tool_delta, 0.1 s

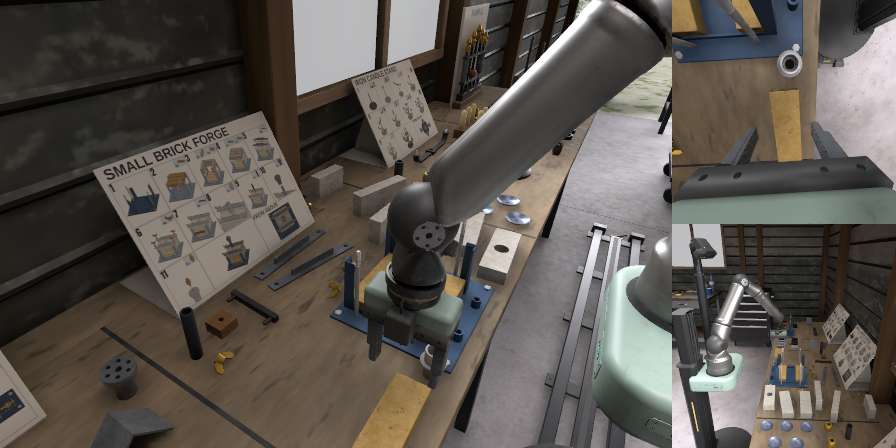R 92 452 386, -1 100 -2, 85 0 -53, 75. Base. Camera 556, 0 52 86, 100 0 0

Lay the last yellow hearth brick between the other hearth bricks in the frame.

R468505508501502500500
